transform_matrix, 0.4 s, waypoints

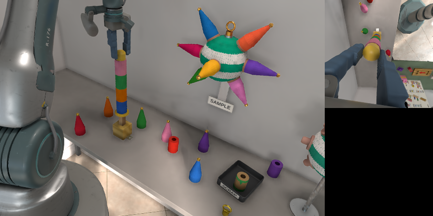R 555 245 411, 1 0 -100, -97 26 -1, 39. Base. Camera -108 -385 799, 70 43 -57, 56 -83 7
matrix: -0.262 -0.965 0.010 0.555 -0.965 0.262 0.003 0.245 -0.005 -0.009 -1.000 0.411; gripper: 0.039
base: 0.000 0.000 0.000

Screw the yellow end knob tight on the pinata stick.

matrix: -0.299 -0.954 0.010 0.555 -0.954 0.299 -0.002 0.245 -0.001 -0.010 -1.000 0.410; gripper: 0.055
